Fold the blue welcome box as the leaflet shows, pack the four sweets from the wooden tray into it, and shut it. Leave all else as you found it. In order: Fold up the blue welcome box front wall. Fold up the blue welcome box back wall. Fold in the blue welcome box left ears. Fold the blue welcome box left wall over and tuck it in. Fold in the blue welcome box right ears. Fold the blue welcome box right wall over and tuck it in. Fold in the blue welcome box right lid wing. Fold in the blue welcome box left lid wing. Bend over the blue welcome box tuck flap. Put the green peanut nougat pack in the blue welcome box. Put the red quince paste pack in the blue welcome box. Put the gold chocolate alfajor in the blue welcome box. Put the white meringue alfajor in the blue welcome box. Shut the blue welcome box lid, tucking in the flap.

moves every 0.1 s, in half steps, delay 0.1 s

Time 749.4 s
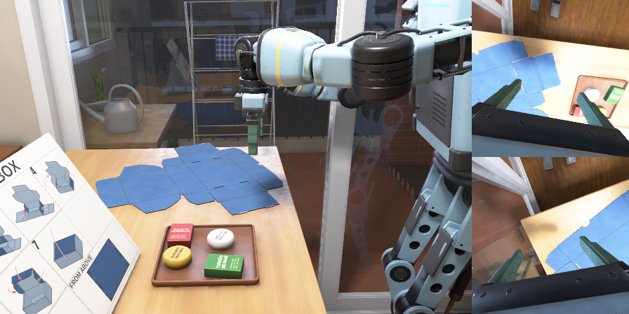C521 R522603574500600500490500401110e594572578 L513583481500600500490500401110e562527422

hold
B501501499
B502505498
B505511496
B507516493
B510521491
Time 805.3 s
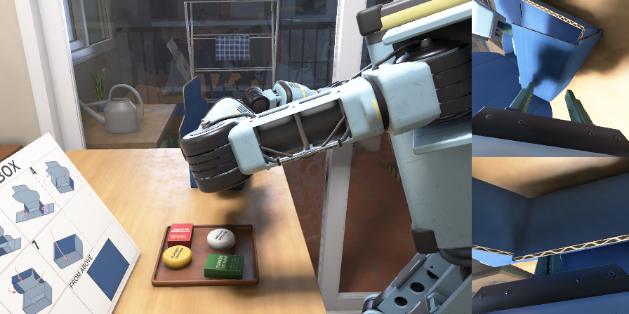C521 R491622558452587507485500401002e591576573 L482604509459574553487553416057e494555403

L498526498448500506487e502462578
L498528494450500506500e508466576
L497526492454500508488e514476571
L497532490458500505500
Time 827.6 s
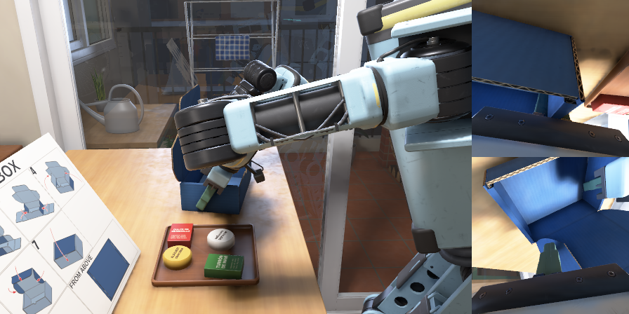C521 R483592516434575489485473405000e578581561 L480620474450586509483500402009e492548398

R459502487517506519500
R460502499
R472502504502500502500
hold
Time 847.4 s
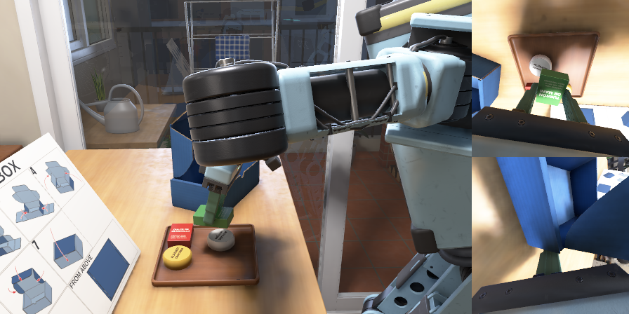C521 R480615526466564431471423443000e575582557 L488600435475597507471499404047e497527359

L469494615502522500500
L478492610500518502500
L502494606500512502500
L526498604e486502603
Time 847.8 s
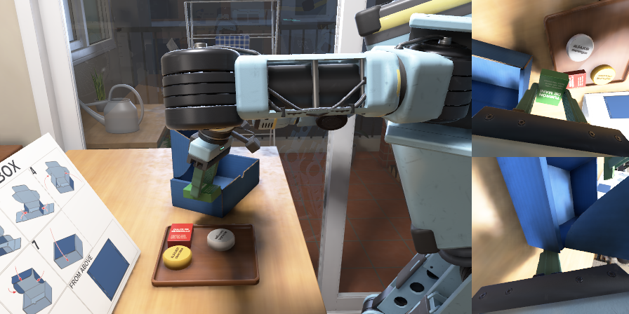C521 R480615526466564432471423443000e575582557 L482599459476597510457499410047e490526382

L540500609502502500500e492500611
L549500613e501504616
L551502612500500500500e509510618
L549500611e519508613
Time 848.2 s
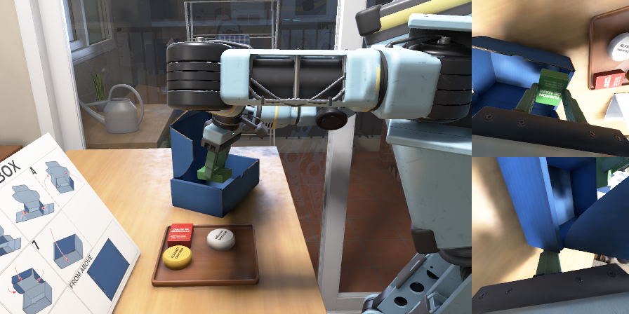C521 R480615526466564431471423443000e575582557 L492599483477597511455500411047e490527407

L541512593e521516597
L528526572e522522573
L508554548e518536549
L494570527e514542527
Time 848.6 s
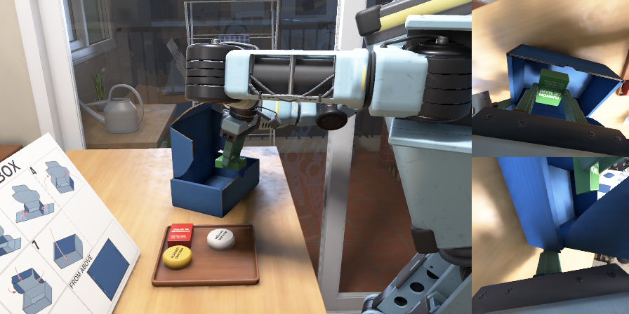C521 R480615526466564431471423443000e575582557 L499604502477597511455499410047e495532425

L489572509e509542513
L488556505
L494540500
L498526500
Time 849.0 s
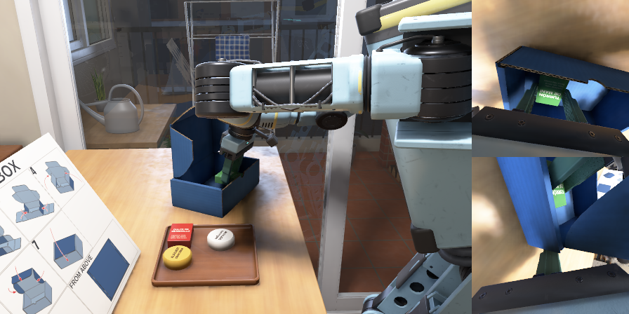C521 R480615526466564431471423443000e575582556 L497618505477597511455499411047e497540427

hold
L500504498500500500511
hold
hold
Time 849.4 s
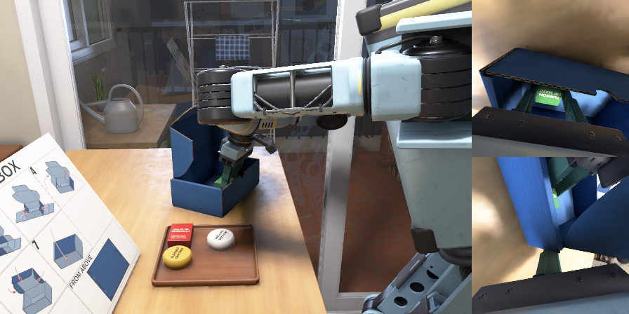C521 R480615526466564431471423443000e575582557 L497620505477597511455500411058e497541427

hold
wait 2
L504474498
L510446495
L513424491e489452487
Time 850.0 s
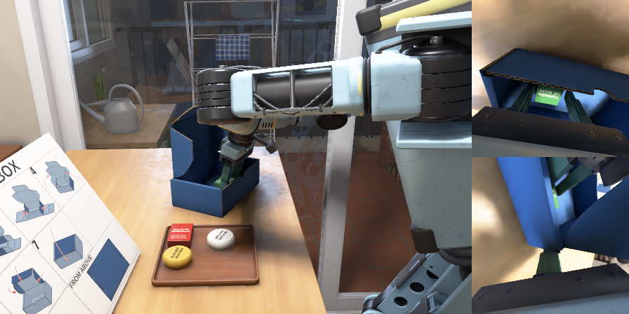C521 R480615526466564431471423443000e575582557 L498616504477597511455500411058e496538426

L513420485e489446483
L502432468
L486456447500500500504
L466480420
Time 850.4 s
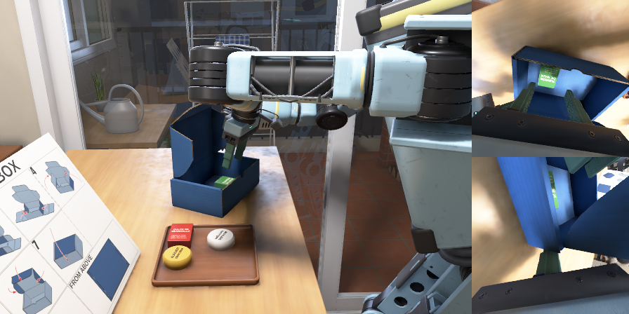C521 R480615526466564431471423443000e575582557 L499601499476597511455500411058e493528418

L454494401e478488397
L447500388e485488385
L447500386e493490380
L452500391500510498500e503492383
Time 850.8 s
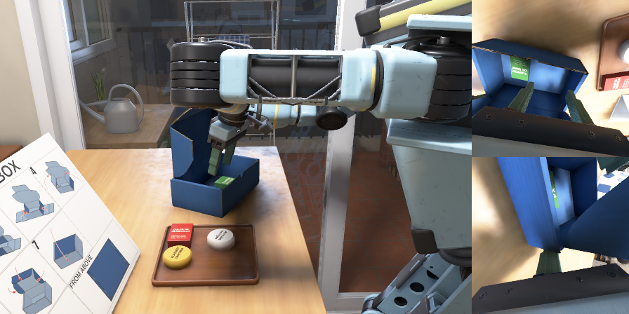C521 R480615526466564431471423443000e575582557 L489599477476596512455500411062e489526394

L458504403498524498500
R500498500 L466502424498540500500
L475506440498556500500
L478506446500566500500
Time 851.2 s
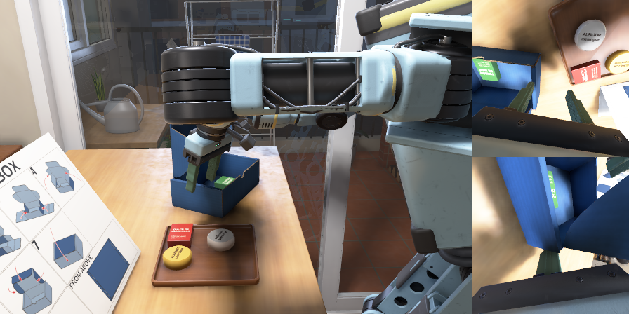C521 R480615526466564431471423443000e575582557 L480600458480597516436500423062e492526372

L478506446500572500500e523496432
L478508444500574500500
L478506446500574500500
L480514453498564500500
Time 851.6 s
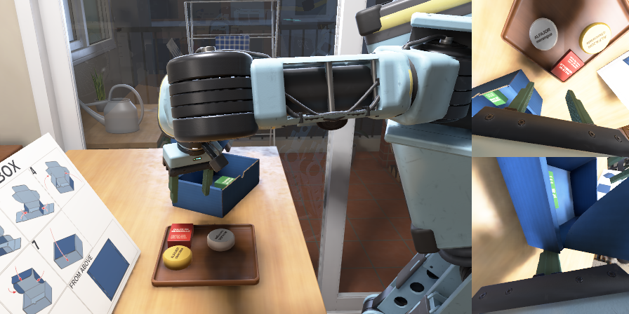C521 R480615526466564431471423443000e575582557 L476601446491597525406500467062e498526359

L485524467498550500500
L491536485500532500500
L496540498500516500500
L498528502e495506510
